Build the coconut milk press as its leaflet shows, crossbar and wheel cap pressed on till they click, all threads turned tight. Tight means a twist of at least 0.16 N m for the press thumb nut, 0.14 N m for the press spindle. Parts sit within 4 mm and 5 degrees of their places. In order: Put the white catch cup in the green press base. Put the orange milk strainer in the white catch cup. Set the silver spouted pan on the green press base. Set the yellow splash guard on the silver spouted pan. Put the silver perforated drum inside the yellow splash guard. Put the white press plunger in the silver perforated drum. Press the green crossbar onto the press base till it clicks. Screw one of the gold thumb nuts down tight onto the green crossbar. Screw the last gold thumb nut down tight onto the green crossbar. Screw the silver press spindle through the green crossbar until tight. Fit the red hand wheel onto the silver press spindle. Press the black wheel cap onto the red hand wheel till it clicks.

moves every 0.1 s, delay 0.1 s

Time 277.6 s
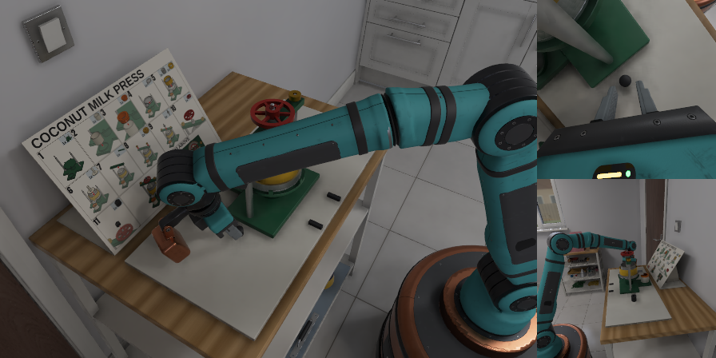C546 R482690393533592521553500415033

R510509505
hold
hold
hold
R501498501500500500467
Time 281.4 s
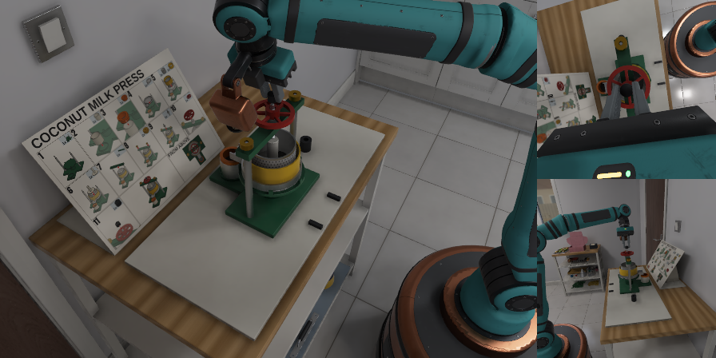C546 R503623425520592533587499450020

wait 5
R502503500
R502508500500500501500
R502513501
R502516501
R502516501
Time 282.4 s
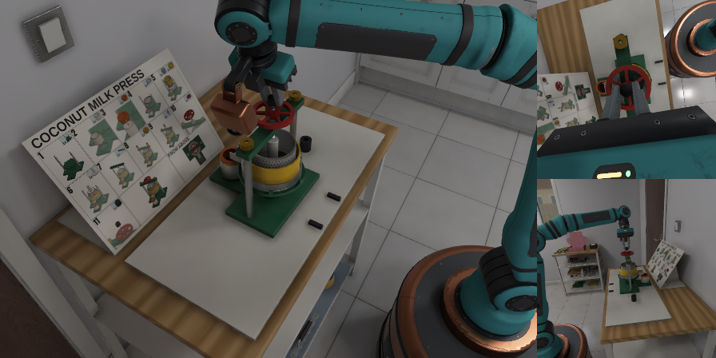C546 R504626425519592534586500450020

R502519502
R503518503
R504517503
R504517503
hold
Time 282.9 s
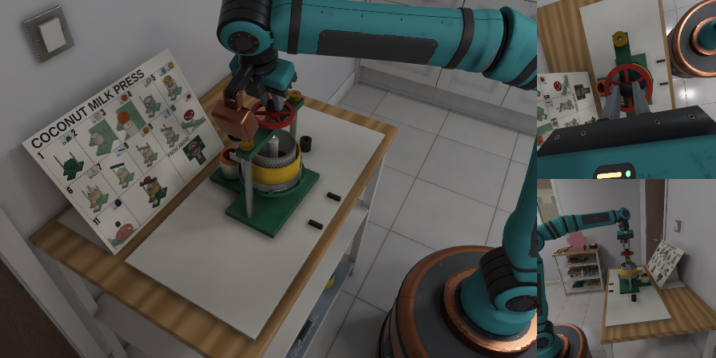C546 R503629425518592534587501450021

hold
hold
R503508502
R502501501
R502498500
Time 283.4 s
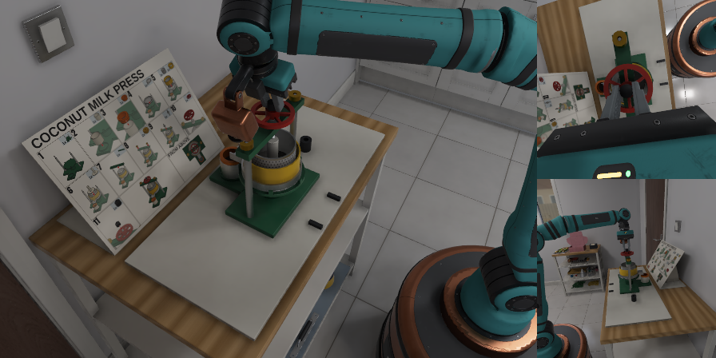C546 R503629425519592534587501450020

R502496500
hold
R502496500
hold
hold
R502496500500500500513
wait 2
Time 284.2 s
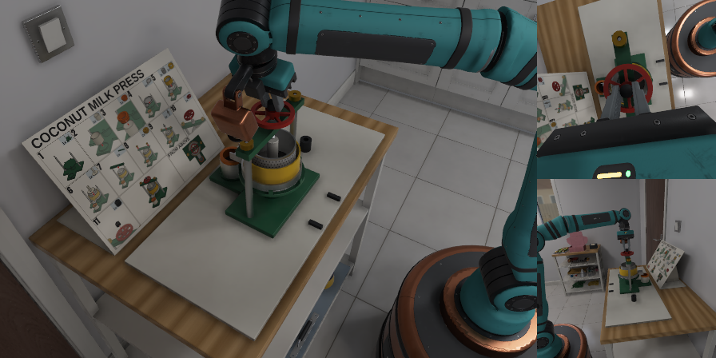C546 R503629425519592533587500450027

hold
R501495500
R502489500
R504477499
R507465498498500501500
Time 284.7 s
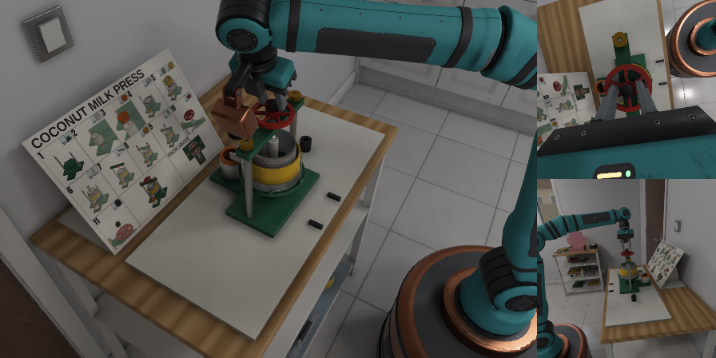C546 R503627425519592533587500450033

R517459496495500503500
R532460492490500506500
R547466488486500508500
R556471484482500510500
R557475483482500510500
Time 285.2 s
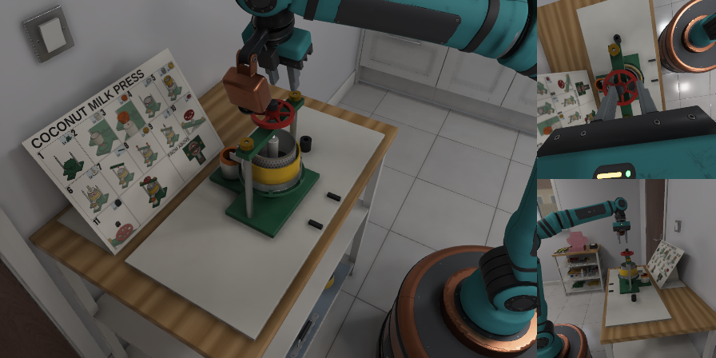C546 R511614423515596526587500450033

R554477484482500510500
R546481487485500509500
R536485490488500507500
R524490493492500504500
R514494496
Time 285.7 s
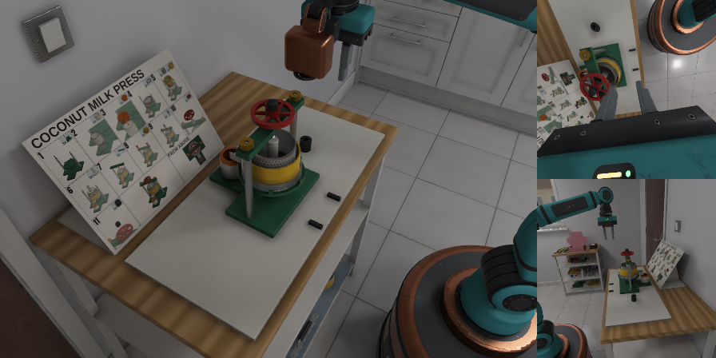C546 R531606417502600504587500450033

R506497498
hold
hold
hold
hold
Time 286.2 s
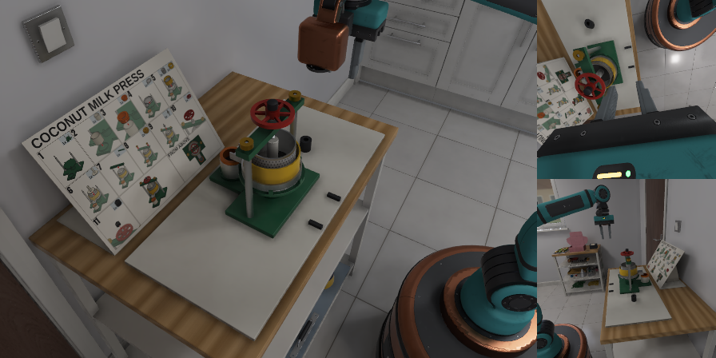C546 R534604416500600500587500450033

hold
hold
hold
hold
hold
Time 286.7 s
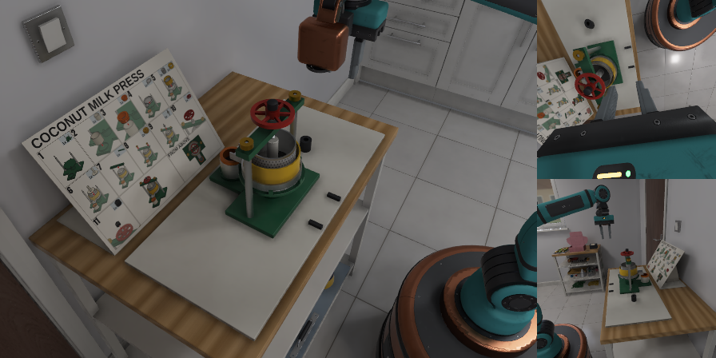C546 R534604416500600500587500450033

done
